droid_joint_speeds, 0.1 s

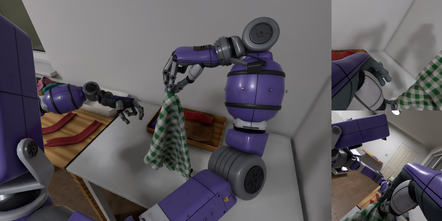R joints 120 35 -25 71 132 -110 -35, 449 -164 1238, -15 47 -87, -25 83 50, 0, tips 14 37 125, 24 48 125, 6 49 125, -10 43 56. L joints 113 50 -81 92 143 -48 7, 519 35 1012, -51 -74 -44, -82 57 0, 40, tips 15 -19 124, 24 -74 125, 6 -75 125, -10 -40 66. Torso joints 344. Base. Camera 84 -318 1468, 71 34 -61, 41 -91 -3

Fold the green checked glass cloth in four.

[-0.02, -0.01, 0.00, 0.03, 0.01, 0.00, -0.01, 1.00, 0.000, 0.000, 0.000, 0.000, 0.000, 0.000, 0.000, 0.000, 0.000, 0.000, 0.000, 0.000, -0.01, 0.00, 0.00, -0.01, 0.00, -0.02, -0.02, 0.58, 0.000, 0.000, 0.000, 0.000, 0.000, 0.000, 0.000, 0.000, 0.000, 0.000, 0.000, 0.000, 0.003, 0.000, 0.000, 0.00]
